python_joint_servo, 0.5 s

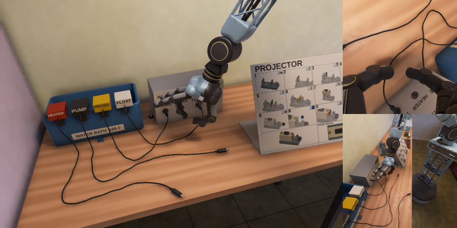R joints 42 45 28 116 -15 7 -16, 715 -140 98, 37 17 -91, 92 10 39, 22, tips 0 -23 158, 30 125 157, 0 21 160, -30 124 157. Torso joints 615. Camera 403 504 617, 42 -71 -56, -88 -47 -7
arm.servo_j([0.725, 0.778, 0.495, 2.018, -0.268, 0.124, -0.282])
arm.gripper.move(0.022)
arm.move_thumb(0.000, -0.023, 0.158)
arm.move_index(0.030, 0.125, 0.157)
arm.move_middle(0.000, 0.021, 0.160)
arm.move_ring(-0.030, 0.124, 0.157)
torso.move(0.615)

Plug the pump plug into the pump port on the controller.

arm.servo_j([0.416, 0.683, 0.230, 2.058, -0.354, 0.309, 0.500])
arm.gripper.move(0.021)
arm.move_index(0.030, 0.124, 0.157)
arm.move_middle(0.000, 0.022, 0.160)
arm.move_ring(-0.030, 0.124, 0.158)
